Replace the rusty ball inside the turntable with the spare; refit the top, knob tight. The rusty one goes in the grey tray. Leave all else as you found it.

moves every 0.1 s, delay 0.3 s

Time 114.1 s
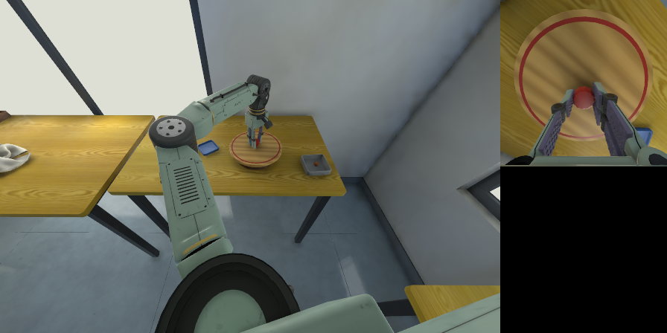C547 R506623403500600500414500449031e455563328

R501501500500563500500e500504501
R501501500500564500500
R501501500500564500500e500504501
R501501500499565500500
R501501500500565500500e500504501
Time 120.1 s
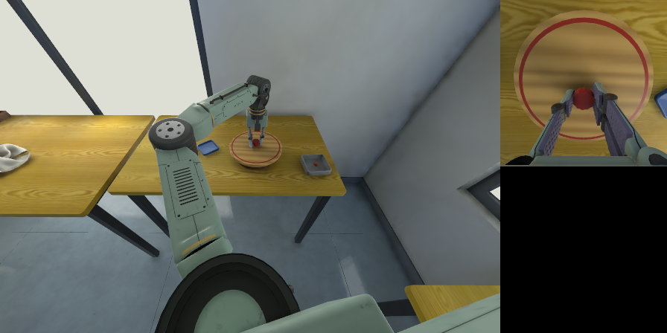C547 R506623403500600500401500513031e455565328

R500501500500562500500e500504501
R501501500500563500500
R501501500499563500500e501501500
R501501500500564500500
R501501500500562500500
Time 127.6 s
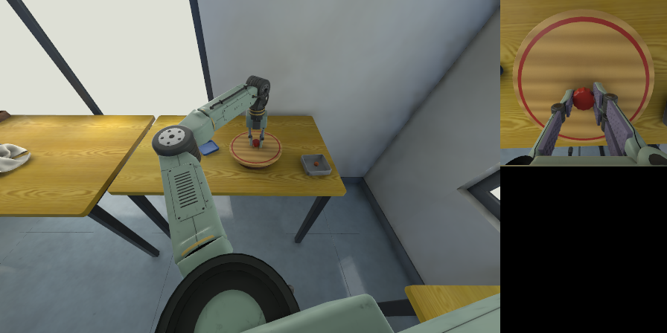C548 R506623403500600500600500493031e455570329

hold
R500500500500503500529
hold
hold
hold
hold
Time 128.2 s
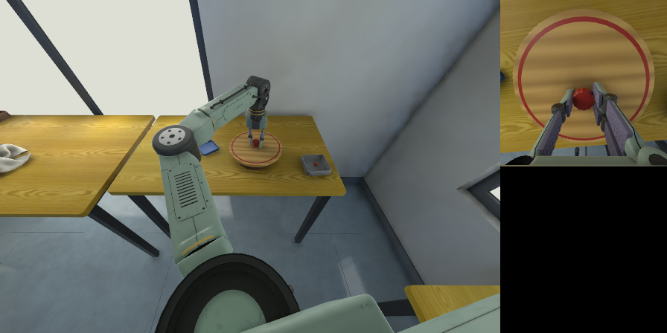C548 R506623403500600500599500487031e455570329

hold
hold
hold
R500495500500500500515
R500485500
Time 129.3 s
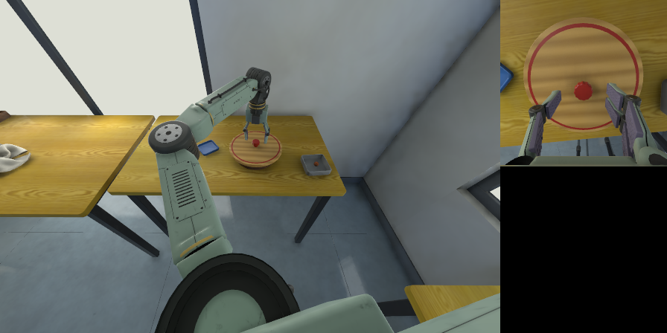C548 R506615402500600502599500486075e454565328

R498477470527485492500
R499480474524487492500
R499483478519489493500
R499487484514492495500e486497481
R500492490509495497500
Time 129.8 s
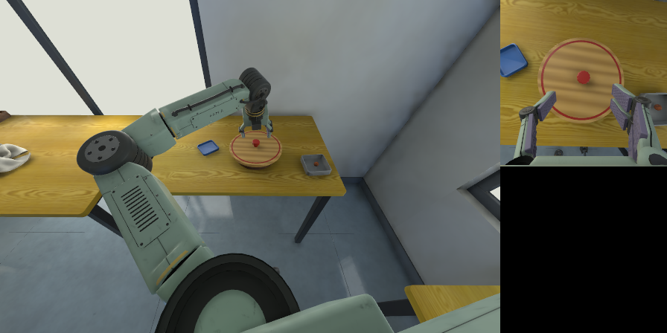C547 R505601390505589544599490508090e430561309

R500497496504498499500
hold
hold
hold
hold
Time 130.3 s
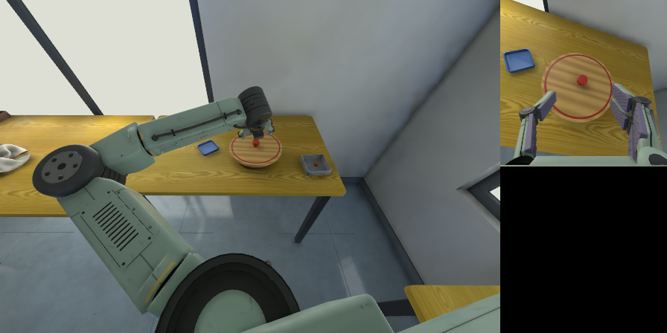C547 R504595382505576565596479517090e423561300

hold
hold
hold
hold
hold
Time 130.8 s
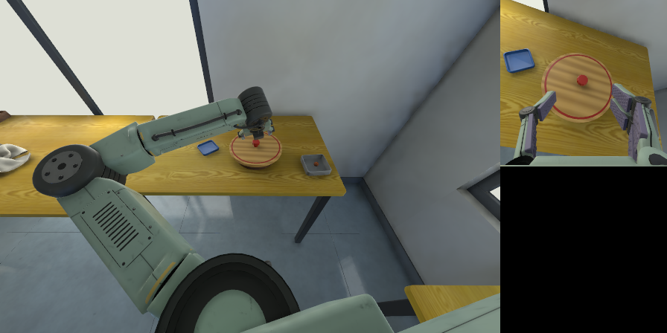C548 R504596382505576565596479517090e423561300

hold
hold
hold
hold
hold
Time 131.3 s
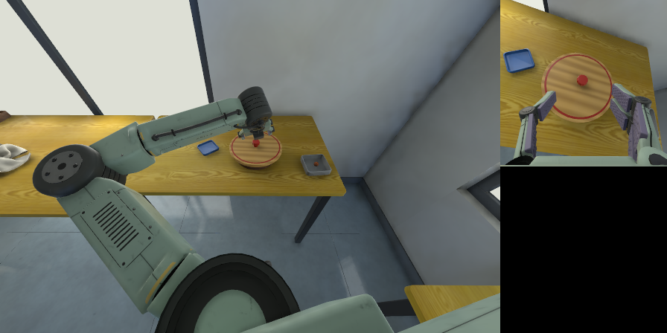C548 R504596382505576565596479517090e423561300

done
